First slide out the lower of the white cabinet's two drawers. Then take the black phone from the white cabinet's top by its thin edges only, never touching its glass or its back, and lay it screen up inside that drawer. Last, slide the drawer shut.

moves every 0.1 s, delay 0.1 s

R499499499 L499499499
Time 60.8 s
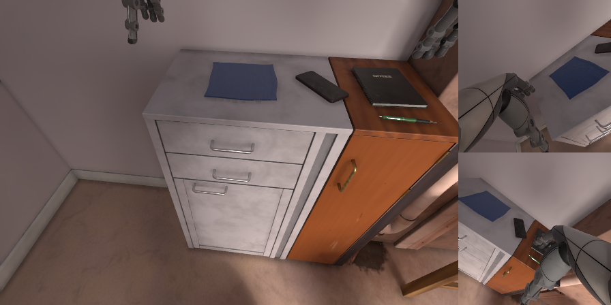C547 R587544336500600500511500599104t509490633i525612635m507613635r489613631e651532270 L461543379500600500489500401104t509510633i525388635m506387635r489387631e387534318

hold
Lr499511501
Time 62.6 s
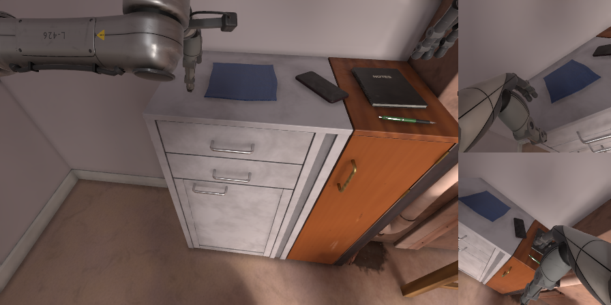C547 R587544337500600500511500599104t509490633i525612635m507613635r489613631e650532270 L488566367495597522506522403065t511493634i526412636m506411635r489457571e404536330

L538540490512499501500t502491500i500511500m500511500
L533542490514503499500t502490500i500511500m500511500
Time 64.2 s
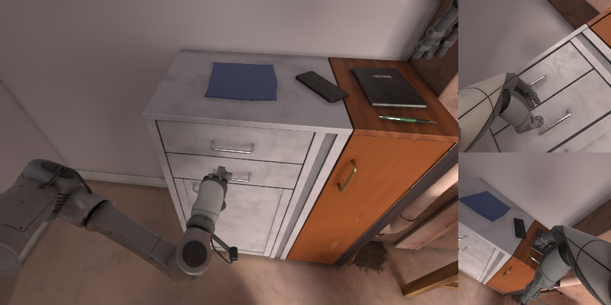C547 R587544337500600500511500599104t509490633i525612635m507613635r489613631e650532271 L500642347518562576487579439026t515470634i525428635m507428636r490457572e409602315

L502532530504501500500e509505501
L503523526e509502503
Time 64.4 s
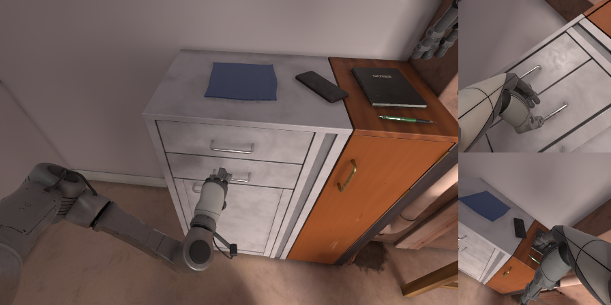C547 R587544337500600500511500599104t509490633i525612635m507613635r489613631e650532270 L501649354519559578487581442026t515471634i525428635m507428636r490457572e411604315

L503516522
L503511516
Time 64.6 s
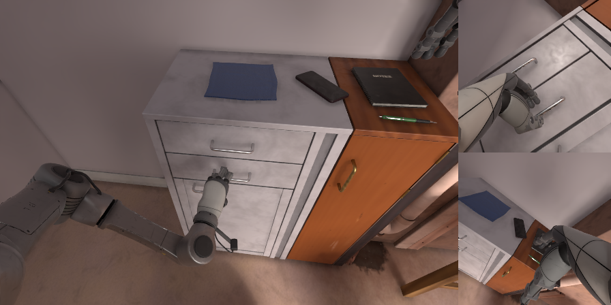C547 R587544337500600500511500599104t509490633i525612635m507613635r489613631e650532270 L502653359519559579487581443026t515471634i525428635m507428636r490457572e412604315

L502507511
L500504506
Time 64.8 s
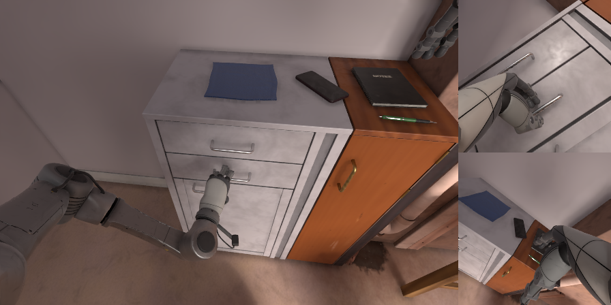C547 R587544337500600500511500599104t509490633i525612635m507613635r489613631e650532270 L502655361519559578487581442026t515471634i525428635m507428636r490457572e413604315

L499501503500499500500
hold
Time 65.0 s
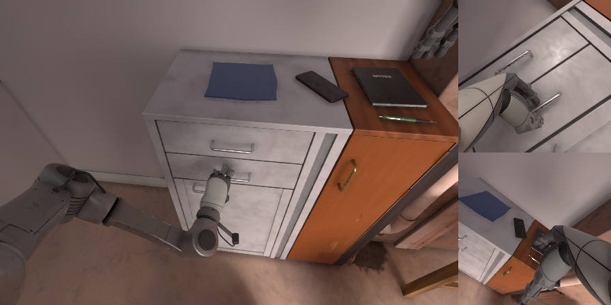C547 R587544337500600500511500599104t509490633i525612635m507613635r489613631e650532270 L502655362519559578487581442026t515471634i525428635m507428636r490457572e413604315

hold
hold
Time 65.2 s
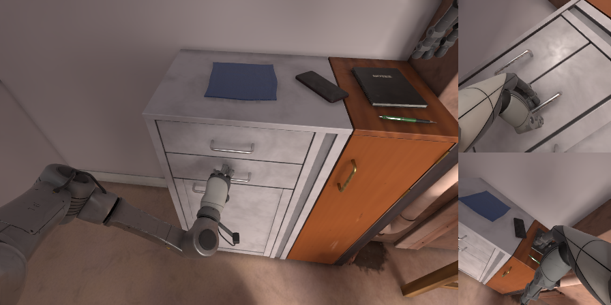C547 R587544337500600500511500599104t509490633i525612635m507613635r489613631e650532270 L502655362518559579487581442026t515471634i525428635m507428636r490457572e414605315

hold
L499499499
L499498498
hold
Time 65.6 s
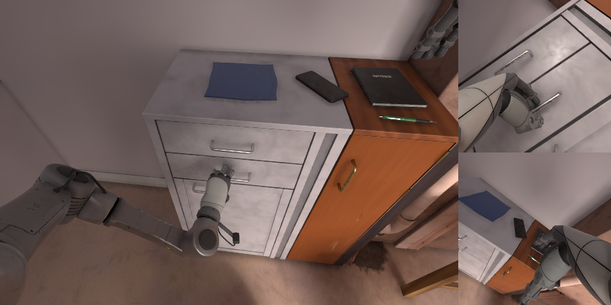C547 R587544337500600500511500599104t509490633i525612635m507613635r489613631e650532270 L502655362518559579487581442026t515471634i525428635m507428636r490457572e414605315

hold
Lm500501499
Lt501497500i500503500m500505499
Lt501496500i500504500m500505500
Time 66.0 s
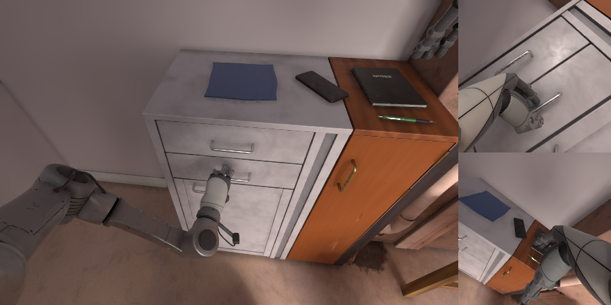C547 R587544337500600500511500599104t509490633i525612635m507613635r489613631e650532270 L502655362518559579487581442026t515471634i525428635m507428635r490457572e414605315

Lt501496500i500504500m500504500
Lt501496500i500505500m500504500
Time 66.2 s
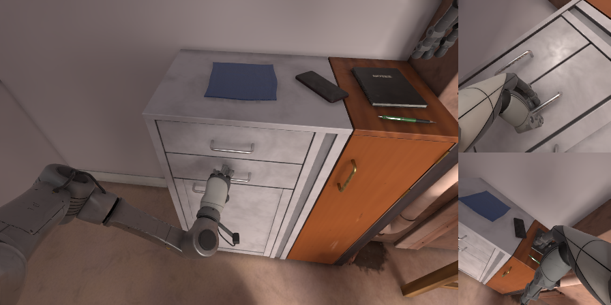C547 R587544337500600500511500599104t509490633i525612635m507613635r489613631e650532270 L502655362518559579487581442021t515468634i525430635m507432635r490457572e414605315

Li500505500m500505500
Lt500497500i500505500
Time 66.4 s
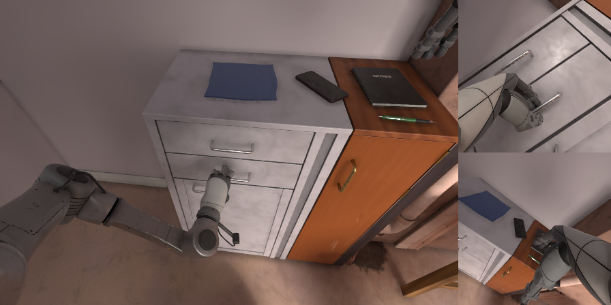C547 R587544337500600500511500599104t509490633i525612635m507613635r489613631e650532270 L502655362518559579487581442015t516466634i525434635m507434635r490457572e414605315

Lt500497500i500505500m500505500
Lt501497500i500500499m500505500
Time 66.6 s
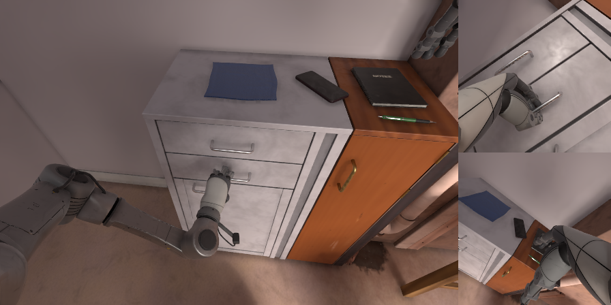C547 R587544337500600500511500599104t509490633i525612635m507613635r489613631e650532270 L502655362518559579487581442012t516464634i525436636m507437635r490457572e414605315

Lt501497501i500499500m500501500
Lt501497500m500499499
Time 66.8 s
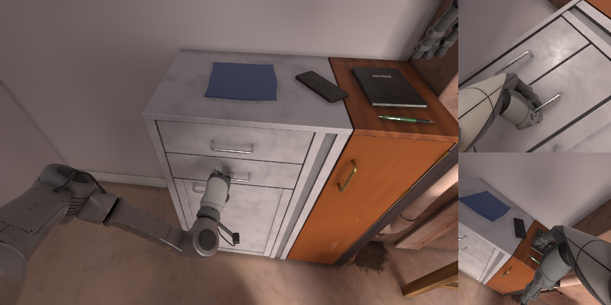C547 R587544337500600500511500599104t509490633i525612635m507613635r489613631e650532270 L502655362518559579487581442009t516462634i526436635m507438636r490457572e414605315

Lt501496500
Lt501495500
Lt500499499i500502499m500502499
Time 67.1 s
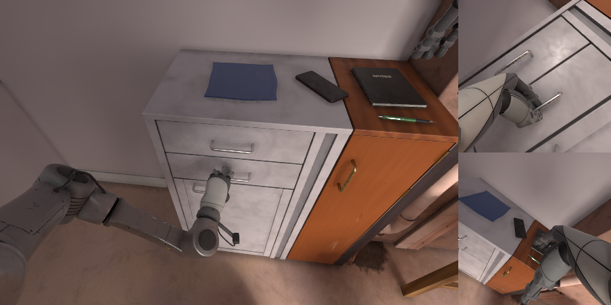C547 R587544337500600500511500599104t509490633i525612635m507613635r489613631e650532270 L502655362518559579487581442008t517460635i526435636m507436635r490457572e414605315

Lt501493497i499505498m499505498r500500498
Lt501487495i499508497m499508497r500500497
L499499499t501483494i498509497m499509496r500500497
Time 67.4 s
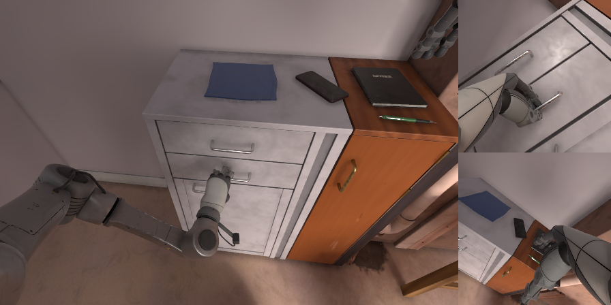C547 R587544337500600500511500599104t509490633i525612635m507613635r489613631e650532270 L502655362518559579487581442007t517460634i526436635m507437635r490457571e414605315

L498499493t501484495m500508497r500500497
L497499484t501484495r500500497e498502498
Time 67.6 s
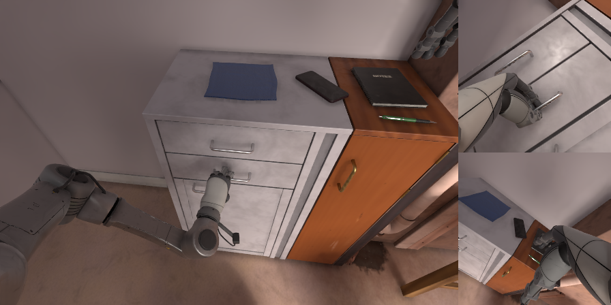C547 R587544337500600500511500599104t509490633i525612635m507613635r489613631e650532270 L502655362518559579487581442005t517459634i525437635m506438635r490457569e413605315

L495499469t501485494r500500497e496506494
L493499454t501485494r500500497e494512488
